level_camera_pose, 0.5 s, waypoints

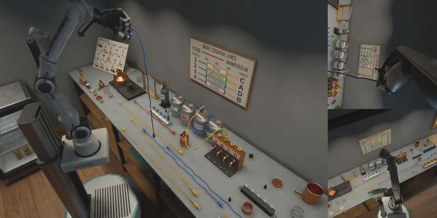R -197 405 1171, 77 62 -17, 23 -2 97, 1, tips 25 51 154, 25 83 156, 9 64 89, -15 61 79, -32 59 72. Base. Camera 2029, -4 61 79, 100 6 0
R451601543577562483523498597001t500500500i500500500m500500500r500500500l500500500 B500500500

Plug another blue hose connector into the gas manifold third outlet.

R473608499560567457559500581000t503523488i505478487l501500500
